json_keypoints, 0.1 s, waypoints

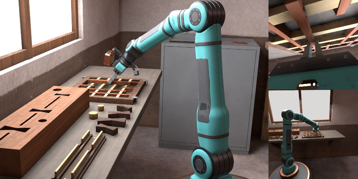R 529 -521 41, 60 -10 -80, 16 99 0, 13. Camera 369 1407 546, 2 -96 -28, -100 -2 1
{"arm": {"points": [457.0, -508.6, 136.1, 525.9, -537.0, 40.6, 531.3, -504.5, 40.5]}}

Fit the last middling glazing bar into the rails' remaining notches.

{"arm": {"points": [456.8, -508.4, 130.8, 526.6, -530.2, 35.2, 529.9, -510.4, 35.2]}}
